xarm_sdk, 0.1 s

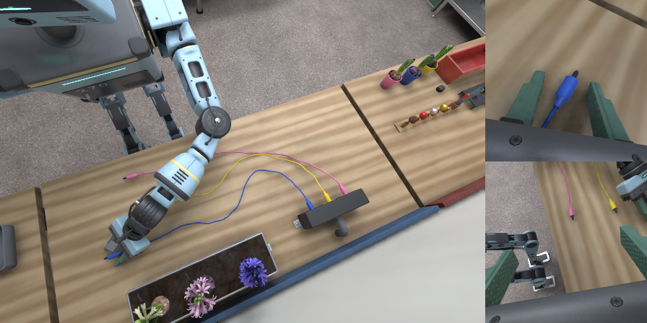R 390 -257 1109, 7 74 -67, 99 -13 -3, 110. L 634 -145 841, 26 -78 -56, -95 -31 0, 46. Base. Camera 721 191 1562, -28 18 -94, 39 92 6
right.set_servo_cartesian([389.8, -257.1, 1109.2, -177.2, -47.6, 80.7])
right.set_gripper_position(850)
left.set_servo_cartesian([634.1, -144.6, 841.0, 180.0, -55.6, -71.8])
left.set_gripper_position(352)
base.move(0.0, 0.0, 0.0)

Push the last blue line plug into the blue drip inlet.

right.set_servo_cartesian([389.7, -256.9, 1109.3, -177.2, -47.6, 80.7])
left.set_servo_cartesian([635.2, -147.4, 833.0, 180.0, -55.6, -71.8])
left.set_gripper_position(306)
base.move(0.1, 0.1, 0.0)
